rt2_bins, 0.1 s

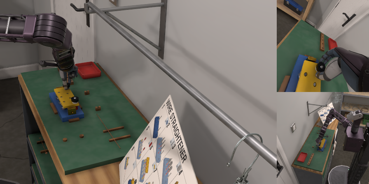R 420 -109 86, 0 -1 -100, 49 87 -1, 31, tips 11 17 104, 20 60 105, 4 61 105, -8 35 49, -18 34 44. Base. Camera -47 -1505 841, 44 76 -47, 87 -48 3

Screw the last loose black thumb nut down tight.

0 128 128 128 128 128 136 154 128 128 128 128 128 128 128 128 128 128 127 129 129 127 129 128 128 128
